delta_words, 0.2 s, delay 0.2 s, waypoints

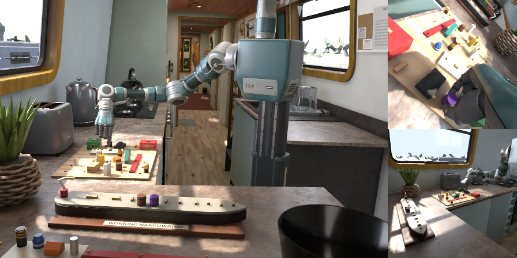R -346 389 1447, 1 100 -4, 18 -4 -98, 8, tips 15 31 124, 16 63 125, 7 44 72, -10 40 64, -21 39 58. Base. Camera 419, 1 21 98, 100 -4 0

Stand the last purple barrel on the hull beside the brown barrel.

R up 20 tipaway 0 close 8t501512497i502490497m500500495r500500496l500501496 B499500500
